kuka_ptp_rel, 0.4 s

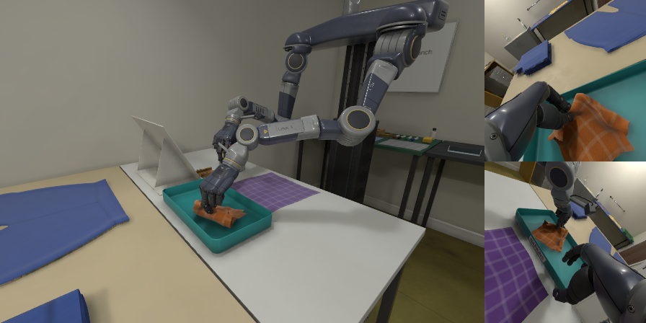R joints 48 14 -52 100 30 -71 -28, 487 -145 132, 7 5 -100, 83 55 9, 59, tips 15 10 124, 23 84 125, 6 84 125, -10 40 66, -22 39 59. L joints 1 46 -53 46 4 -52 66, 659 46 58, 7 -12 -99, -96 -27 -4, 0, tips 16 -37 126, 25 -49 125, 6 -50 127, -10 -42 56, -22 -42 51. Torso joints 670. Base. Camera 901 588 399, -52 -79 -32, -84 55 0

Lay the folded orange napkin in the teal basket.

R: GRIP(58.6)
L: PTP_REL {A1 0.84, A2 -0.27, A3 -0.14, A4 2.27, A5 0.01, A6 -1.65, A7 -0.35}
L: GRIP(0.5)
